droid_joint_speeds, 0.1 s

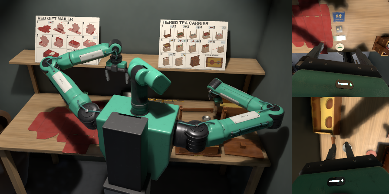R joints 96 59 -98 109 -117 77 -57, 648 -347 939, 47 -17 -87, -84 -40 -37, 30. L joints 121 57 -89 121 -61 104 -112, 423 252 1137, 0 0 -100, 0 -100 0, 110. Torso joints 565. Base. Camera -779 -261 1868, 81 23 -55, 28 -96 1

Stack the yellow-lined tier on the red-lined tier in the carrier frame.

[-0.27, 0.10, 0.01, -0.52, -0.34, -0.51, 0.09, 0.73, 0.00, 0.00, 0.00, 0.01, 0.00, 0.00, 0.00, 0.00, 0.002, 0.000, 0.000, 0.00]
